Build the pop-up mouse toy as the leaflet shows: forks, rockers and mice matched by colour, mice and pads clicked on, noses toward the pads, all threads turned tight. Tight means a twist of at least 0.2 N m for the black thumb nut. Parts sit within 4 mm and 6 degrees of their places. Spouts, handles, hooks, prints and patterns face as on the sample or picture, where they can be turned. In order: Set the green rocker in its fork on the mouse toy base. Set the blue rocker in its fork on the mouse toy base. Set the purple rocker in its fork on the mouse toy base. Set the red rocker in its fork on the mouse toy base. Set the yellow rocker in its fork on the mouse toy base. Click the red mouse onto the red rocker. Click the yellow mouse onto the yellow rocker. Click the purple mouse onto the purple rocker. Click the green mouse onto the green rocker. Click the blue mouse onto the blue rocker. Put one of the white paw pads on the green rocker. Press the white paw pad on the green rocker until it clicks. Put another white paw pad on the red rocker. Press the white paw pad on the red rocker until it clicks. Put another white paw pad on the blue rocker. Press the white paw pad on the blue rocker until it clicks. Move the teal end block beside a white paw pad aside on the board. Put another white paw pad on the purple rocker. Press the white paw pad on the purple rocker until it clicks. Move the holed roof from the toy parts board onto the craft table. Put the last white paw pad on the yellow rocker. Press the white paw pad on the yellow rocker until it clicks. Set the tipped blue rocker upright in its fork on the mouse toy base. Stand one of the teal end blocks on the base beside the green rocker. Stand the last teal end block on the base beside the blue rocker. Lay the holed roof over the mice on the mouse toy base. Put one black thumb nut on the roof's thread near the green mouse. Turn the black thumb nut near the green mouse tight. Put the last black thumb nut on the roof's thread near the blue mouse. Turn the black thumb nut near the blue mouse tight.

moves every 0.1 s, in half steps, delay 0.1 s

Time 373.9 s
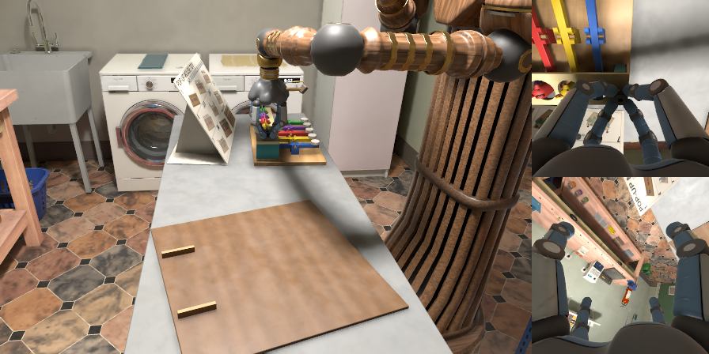C528 R447497567445582483525497403195t500390679i609500679m500609679r391500679e563491532 L502622565500600500576500435022t500521677i520500676m499479676r479500676e536537468

L504496503
L504496503
hold
L503496501
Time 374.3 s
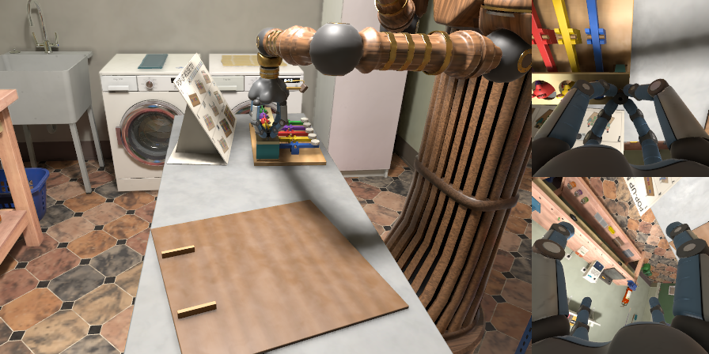C528 R447497567445582483525497403195t500390679i609500679m500609679r391500679e563491533 L502621566501600500576500435022t500521677i521500676m499479676r479500676e535536468

Li487500493
hold
hold
hold
L504500500
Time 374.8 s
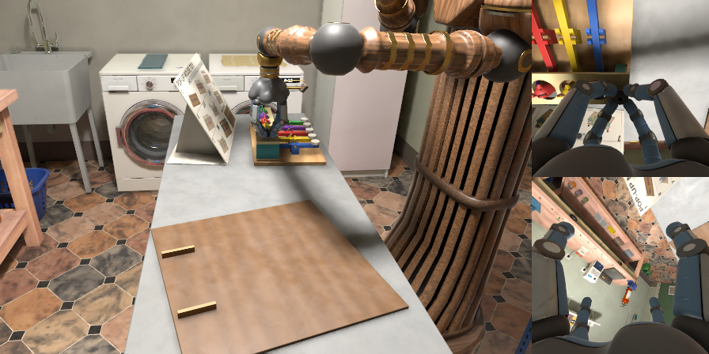C528 R447497567445582483525497403195t500390679i609500679m500609679r391500679e563491533 L502621566500600500576500435022t500521677i521500676m499479676r479500676e535536468

hold
L503502501
L503506501
L503508501
